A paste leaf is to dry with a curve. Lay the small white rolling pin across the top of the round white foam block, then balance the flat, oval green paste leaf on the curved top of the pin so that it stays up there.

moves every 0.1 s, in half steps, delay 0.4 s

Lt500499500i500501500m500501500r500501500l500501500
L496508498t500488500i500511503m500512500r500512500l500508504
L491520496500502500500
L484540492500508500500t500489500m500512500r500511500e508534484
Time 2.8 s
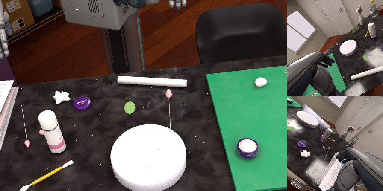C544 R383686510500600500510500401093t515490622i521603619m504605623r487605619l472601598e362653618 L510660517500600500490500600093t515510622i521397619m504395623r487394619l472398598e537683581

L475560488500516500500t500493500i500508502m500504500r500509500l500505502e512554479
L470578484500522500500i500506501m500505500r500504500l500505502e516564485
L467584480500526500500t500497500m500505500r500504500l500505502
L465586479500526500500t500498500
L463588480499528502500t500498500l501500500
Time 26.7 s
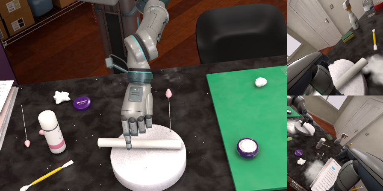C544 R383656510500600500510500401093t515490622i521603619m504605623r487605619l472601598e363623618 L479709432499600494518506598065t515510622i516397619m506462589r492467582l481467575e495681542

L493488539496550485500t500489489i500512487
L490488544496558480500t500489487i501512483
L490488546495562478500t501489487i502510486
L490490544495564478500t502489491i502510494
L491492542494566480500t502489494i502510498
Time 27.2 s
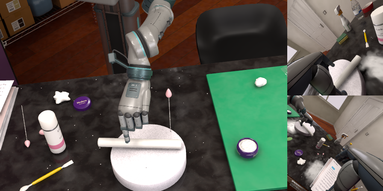C544 R383656510500600500510500401093t515490622i521603619m504605623r487605619l472601598e363623618 L478708437506599491540506592043t515496621i515412621m506464587r492469578l482468571e504683545

L493492539495566478500t501489497i501512500
L496494533497564479500t500488498i501510499
L495496531497564479500t500491500i500505500
L494498528495564478500t500498500i500501499
L495498524495564478500t500500498i501506497m500501498r500501497l501500498
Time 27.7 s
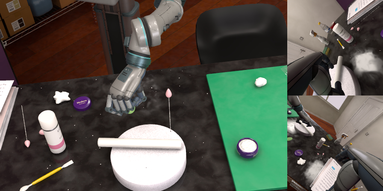C544 R383656510500600500510500401093t515490622i521603619m504605623r487605619l472601598e363623618 L476705448517596479584497553016t517478605i517429605m506464587r492469578l482468571e511683547

L498498519497564479500t500501500i500502500m500499500r500500499l501500500
L500500515497564479500t500498500m500499501l500500501
L500502513497564479500t501497499i501502499m500499501l500500501
L501502512497564479500t501492496i501508495m500502496r500501496l501500497
L499502511497566479500t500499500i500499500m500500501r499500500l500499500
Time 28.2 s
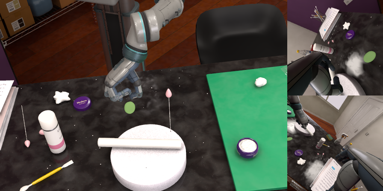C544 R383656510500600500510500401093t515490622i521603619m504605623r487605619l472601598e363623618 L475704455519591463598478497003t517469603i518438604m506465586r492469577l482468570e508678547

L500502509497566479500m500500501
L501502507497564479500
L502500505497566479500r500500501
L502500505496568480500l501500501
L501502507498566481500
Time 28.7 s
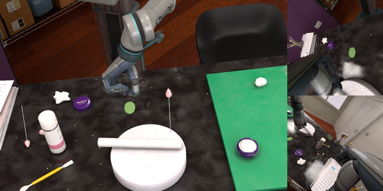C544 R383656510500600500510500401093t515490622i521603619m504605623r487605619l472601598e363623618 L475704458511587452577461448000t518464601i519443601m506465584r492469576l482468568e502673545

L503502508498566481500
L503502508499566479500
L500504509499566479500
L499506511498566481500
L501506512498566481500
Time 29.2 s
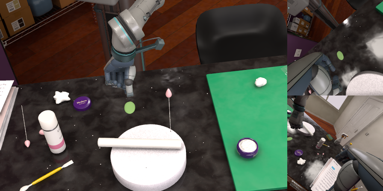C544 R383656510500600500510500401093t515490622i521603619m504605623r487605619l472601598e363623618 L474704460496585447526450418001t517467604i518437604m506464587r491469579l482467570e494668544

L502508514500566480500e523496507
L500512515503566479500
L500518515504564478500
L497524516507562475500
L497532516513560473500
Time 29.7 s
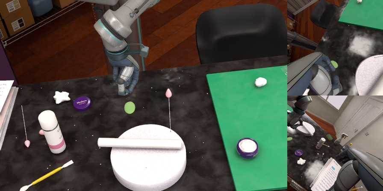C544 R383656510500600500510500401093t515490622i521603619m504605623r487605619l472601598e363623618 L474705463479586454458450424001t517467604i518437604m506464587r491469579l482468570e498665545

L496540514516558470500
L495548511520554467500
L494556508522546466500
L494558504521536468500
L496552500516526474500
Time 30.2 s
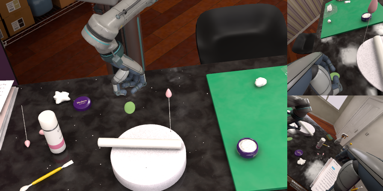C544 R383656510500600500510500401093t515490622i521603619m504605623r487605619l472601598e363623618 L474712468478594476413470460001t517467604i518437604m506464587r491469579l482468570e500663546

L497546501512516484500
L500534500506506492500
L500528500502502496500
L500520500
hold
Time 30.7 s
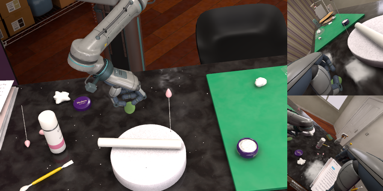C544 R383656510500600500510500401093t515490622i521603619m504605623r487605619l472601598e363623618 L473727470500600498400500491001t517467604i518437604m506464587r491469579l482468570e490667543

hold
hold
L500502500
L500506500
L500510500
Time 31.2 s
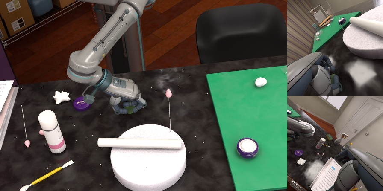C544 R383656510500600500510500401093t515490622i521603619m504605623r487605619l472601598e363623618 L473732470503600500400503493001t517467604i518437604m506464587r491469579l482468570e489669543

L500510500
L500508500
L500508500
L500508500
L500506500
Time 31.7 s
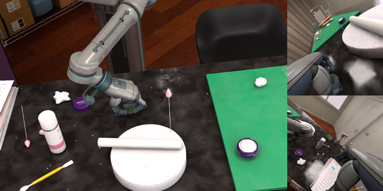C544 R383656510500600500510500401093t515490622i521603619m504605623r487605619l472601598e363623618 L473733470502600500400502493001t517467604i518437604m506464587r491469579l482468570e489669543

L500500500
hold
hold
hold
hold
hold
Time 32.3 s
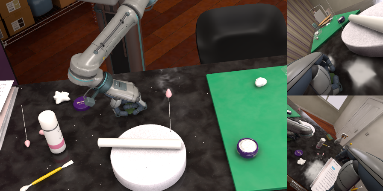C544 R383656510500600500510500401093t515490622i521603619m504605623r487605619l472601598e363623618 L473735470502600500400502493001t517467604i519437604m506464587r491469579l482468570e489670542

L499500506
L499500513i499500501
L499500522
L499500530
L498500543
L497500554
L496500565
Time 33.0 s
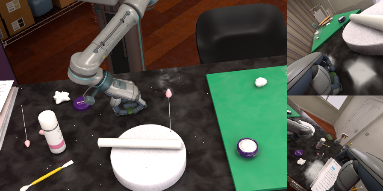C544 R383656510500600500510500401093t515490622i521603619m504605623r487605619l472601598e363623618 L473735472502600500400502493001t517467604i518438604m506464587r491469579l482468570e490670543

L496500571
L497500573
L497502573
L497502569
L496500565
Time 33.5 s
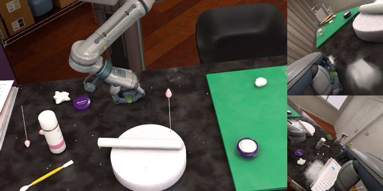C544 R383656510500600500510500401093t515490622i521603619m504605623r487605619l472601598e363623618 L472734488502600499400502493001t517467604i518438605m506464587r491469579l482468570e503665547

L497500558i500499499
L497502549
L498500537
L500500524
L499500513
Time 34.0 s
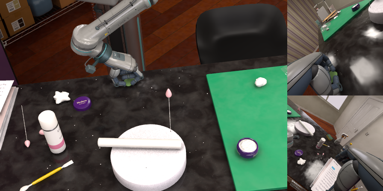C544 R383656510500600500510500401093t515490622i521603619m504605623r487605619l472601598e363623618 L471735506502600499400502493001t517467604i518438605m506464587r491469579l482468570e512663551

Li500500501
hold
hold
L501500494
L501500487
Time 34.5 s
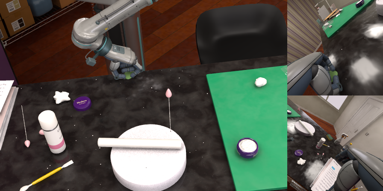C544 R383656510500600500510500401093t515490622i521603619m504605623r487605619l472601598e363623618 L470735512502600500400502493001t517467604i518437604m506464587r491469579l482468570e514662553

L501498483e495506496
L500496485
L500490491
L499482497
L500486500
hold
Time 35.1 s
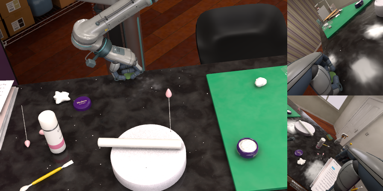C544 R383656510500600500510500401093t515490622i521603619m504605623r487605619l472601598e363623618 L470734510502600500400502493001t517467604i518437605m506464587r491469579l482468570e513663552

hold
hold
Li502505501m499504492
Li502508495
Li502508495m499504492
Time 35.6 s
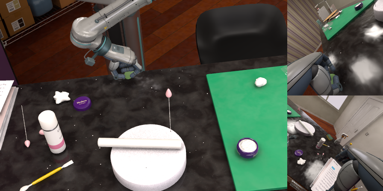C544 R383656510500600500510500401093t515490622i521603619m504605623r487605619l472601598e363623618 L470732509502600500400502493001t517467604i518437605m506464587r491469579l482468570e513662552

Li501508495m500504494
Li501508494m500503495
Li501507494
Li500507493m500501498
Li500506493
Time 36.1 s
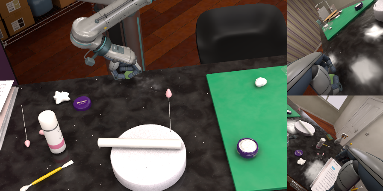C544 R383656510500600500510500401093t515490622i521603619m504605623r487605619l472601598e363623618 L470732509502600500400502493000t517467604i520445601m505468579r491469579l482468570e513662552

Li500506493
Li499505493
Li499505492
Li499504492
L501500503i499504493
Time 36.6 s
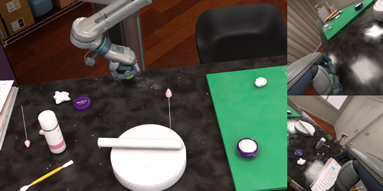C544 R383656510500600500510500401093t515490622i521603619m504605623r487605619l472601598e363623618 L470732509502600500400502493000t517467604i521455593m506471574r491469579l482468570e513662552

L504498515i499504495
L510498531i499504496
L515498544i499504496
L518498552501502498500i500504495
L517498554i500503496
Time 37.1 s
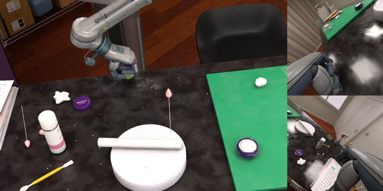C544 R383656510500600500510500401093t515490622i521603619m504605623r487605619l472601598e363623618 L471732509502600500400502493000t517467604i520463580m506471574r491469579l482468570e514661553

L515502553
L513516543
L510530531
L506536516
L502532505
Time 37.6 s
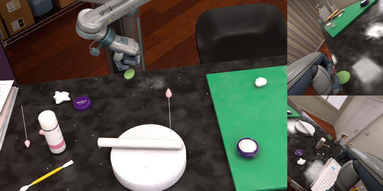C544 R383656510500600500510500401093t515490622i521603619m504605623r487605619l472601598e363623618 L474731521503600500400503494000t517467604i519468574m506471574r491469579l482468570e520661557

L500518500
L498506499
hold
L500500500
hold
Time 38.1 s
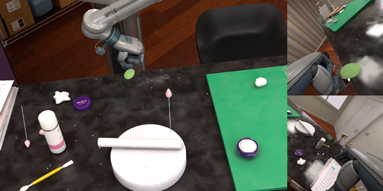C544 R383656510500600500510500401093t515490622i521603619m504605623r487605619l472601598e363623618 L476739528503600500400503493000t517467604i519469574m506471574r491469579l482468570e523665558

L501500494
L500502487
L499502484
L499500484
L501500483
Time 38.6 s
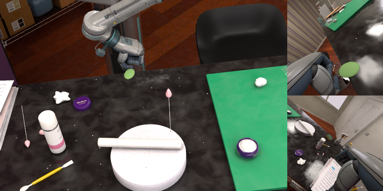C544 R383656510500600500510500401093t515490622i521603619m504605623r487605619l472601598e363623618 L476739528503600500400503493000t517467604i519469574m506471574r491469579l482468570e523665558

L501500483
L501498487
L501494489
hold
L499498497
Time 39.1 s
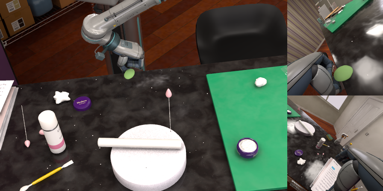C544 R383656510500600500510500401093t515490622i521603619m504605623r487605619l472601598e363623618 L476739524503600500400503493000t517467604i519469574m506471574r491469579l482468570e522665557

hold
hold
Li500501503
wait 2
Li500501503
Li500501503
Li500501503
Li500501503
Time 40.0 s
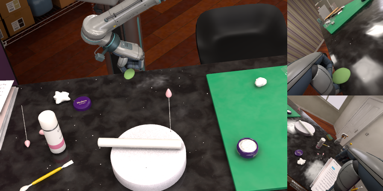C544 R383656510500600500510500401093t515490622i521603619m504605623r487605619l472601598e363623618 L476738522503600500400503494000t517467604i519470578m506471574r491469579l482468570e521665557

Li500501503
Li500500503
Li500500504
Li500500504
hold
Li500500504
Li500500504
L500498500
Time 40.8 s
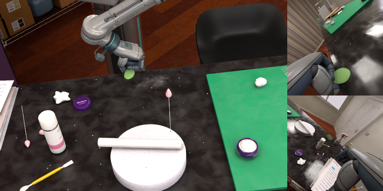C544 R383656510500600500510500401093t515490622i521603619m504605623r487605619l472601598e363623618 L476738522503600500400503494000t517467604i519471584m506471574r491469579l482468571e521665557

L500492500
L500484500i500499502
L501472498e506492507
L500460496
L502448486
L505438471
L504438453497504501500
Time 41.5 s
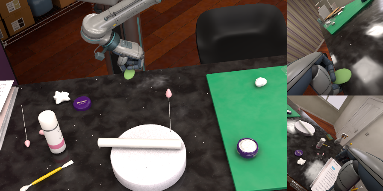C544 R383656510500600500510500401093t515490622i521603619m504605623r487605619l472601598e363623618 L476736522503600500400503494000t517467604i519472588m506471574r491469579l482468571e522663557

L504444435495508502500
L505456423493510501500
L505466418491512500500
L502474415488514501500
L502480410487516500500
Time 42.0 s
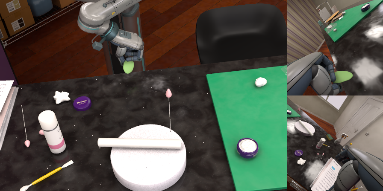C544 R383656510500600500510500401093t515490622i521603619m504605623r487605619l472601598e363623618 L477721513502600499400502496000t517467604i519471588m506471574r491469579l482468571e520655560

L502486410488514501500e481514480
L501488408488514501500
L500494410488514501500
L500496410486516502500
L500496410486516502500
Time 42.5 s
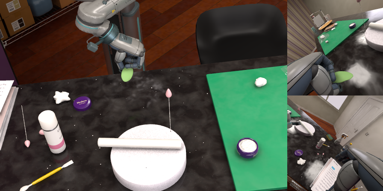C544 R383656510500600500510500401093t515490622i521603619m504605623r487605619l472601598e363623618 L478713490501600490400502508000t517467604i519471588m506471574r491469579l482468571e514655556

L500498410488514503500
L500502410488514501500
L501506408488514501500
L499508407488512501500
L499512411490510502500
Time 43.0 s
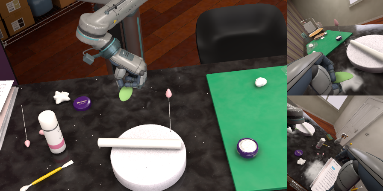C544 R383656510500600500510500401093t515490622i521603619m504605623r487605619l472601598e363623618 L479711465498598481402502521000t517467604i519471588m506471574r491469579l482468571e505659550

L500516425
L499518440
L499520460
L499522479
L502514492
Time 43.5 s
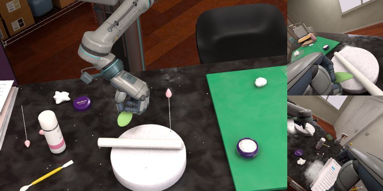C544 R383656510500600500510500401093t515490622i521603619m504605623r487605619l472601598e363623618 L479712441494596474405502531000t517467604i519471588m506471574r491469579l482468571e489668543

hold
hold
L498502499
hold
hold
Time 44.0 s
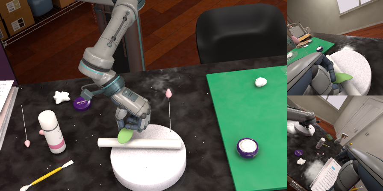C544 R383656510500600500510500401093t515490622i521603619m504605623r487605619l472601598e363623618 L480716434494596473405503531000t517467604i519471588m506471574r491469579l482468571e476676541

hold
L504508502492490503500
L506516505485480504500
L506518505490484502500
L504512502497494501500
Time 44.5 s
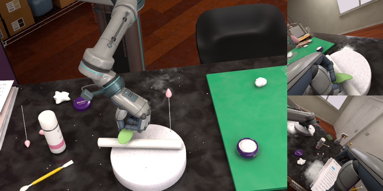C544 R383656510500600500510500401093t515490622i521603619m504605623r487605619l472601598e363623618 L479717434494596473405503531000t517467604i519471588m506471574r491469579l482468571e475676541

L500510500
L499508502
L499506502
hold
hold
